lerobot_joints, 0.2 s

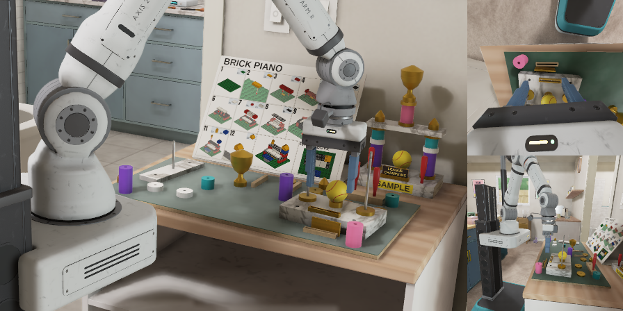R joints 36 27 113 0 39 -50, 451 -284 110, 1 0 -100, -23 97 -1, 67. Torso joints 485. Base. Camera -814 -917 568, 79 54 -28, 57 -82 5
{"j1.pos": 36.0, "j2.pos": 27.1, "j3.pos": 113.4, "j4.pos": 0.3, "j5.pos": 39.0, "j6.pos": -49.7, "grip.pos": 61, "t1.pos": 485.5, "forward.pos": 0.0, "left.pos": 0.0, "turn_left.pos": 0.0}

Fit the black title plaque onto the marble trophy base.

{"j1.pos": 36.4, "j2.pos": 29.6, "j3.pos": 114.6, "j4.pos": 0.2, "j5.pos": 35.3, "j6.pos": -41.9, "grip.pos": 61, "t1.pos": 485.5, "forward.pos": 0.1, "left.pos": 0.0, "turn_left.pos": 0.0}
